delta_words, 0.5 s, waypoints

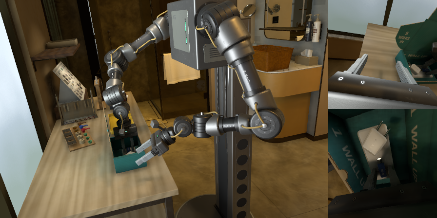R -235 609 1108, 1 100 1, -97 1 -26, 30. L -146 514 871, -86 50 -8, -10 0 100, 80. Base. Camera 641, -3 35 94, 100 9 0

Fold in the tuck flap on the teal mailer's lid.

R left 1 up 45 tipaway 0 L right 0 B500500500
